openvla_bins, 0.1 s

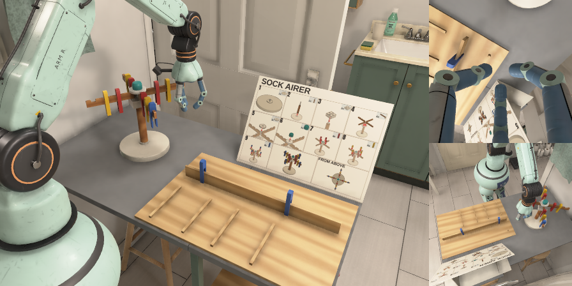R -83 -122 1110, 0 85 53, 50 -46 74, 27, tips 0 -21 146, 19 11 146, -19 11 146. Base. Camera 1540, 0 -83 -55

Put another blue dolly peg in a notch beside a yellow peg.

134 149 118 128 128 128 50 128 128 128 128 128 128 128 128 128 128 128 128
